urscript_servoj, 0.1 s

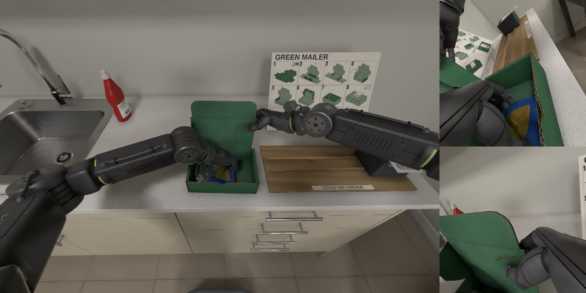R joints 80 55 -90 106 92 -23 61, 545 -78 1075, -12 82 -55, 99 10 -7, 2, tips 12 36 101, 15 51 104, 4 51 103, -11 52 101, -23 52 92. L joints 60 32 -75 108 59 -59 9, 464 -10 951, 2 -1 -100, -45 89 -2, 60, tips 13 -3 104, 18 -76 105, 3 -77 105, -11 -77 102, -23 -77 91. Torso joints 780. Base. Head 0 48. Camera 129 1 1449, 67 0 -74, 0 -100 0
servoj([1.4048, 0.9654, -1.5794, 1.8453, 1.6078, -0.4008, 1.0616]) # right
rq_move(248) # right
set_thumb([0.012, 0.036, 0.101]) # right
set_index([0.015, 0.051, 0.104]) # right
set_middle([0.004, 0.051, 0.103]) # right
set_ring([-0.011, 0.052, 0.101]) # right
set_little([-0.023, 0.052, 0.092]) # right
servoj([1.0448, 0.5627, -1.3070, 1.8911, 1.0287, -1.0212, 0.1657]) # left
rq_move(64) # left
set_thumb([0.013, -0.003, 0.104]) # left
set_index([0.018, -0.076, 0.105]) # left
set_middle([0.003, -0.077, 0.105]) # left
set_ring([-0.011, -0.077, 0.102]) # left
set_little([-0.023, -0.077, 0.091]) # left
set_torso([0.780])
set_base([0.000, 0.000, 0.0000])
set_head([-0.0001, 0.8325])

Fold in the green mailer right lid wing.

servoj([1.3999, 0.9523, -1.5724, 1.8199, 1.6343, -0.4072, 1.0334]) # right
rq_move(255) # right
set_thumb([0.013, 0.049, 0.095]) # right
set_index([0.017, 0.036, 0.098]) # right
set_middle([0.004, 0.043, 0.100]) # right
set_ring([-0.010, 0.049, 0.101]) # right
set_little([-0.023, 0.049, 0.092]) # right
servoj([1.0387, 0.5544, -1.3156, 1.8660, 1.0340, -1.0216, 0.1583]) # left
rq_move(49) # left
set_thumb([0.012, -0.003, 0.105]) # left
set_index([0.018, -0.077, 0.106]) # left
set_middle([0.002, -0.085, 0.107]) # left
set_little([-0.023, -0.079, 0.090]) # left
set_base([0.000, 0.000, -0.0002])
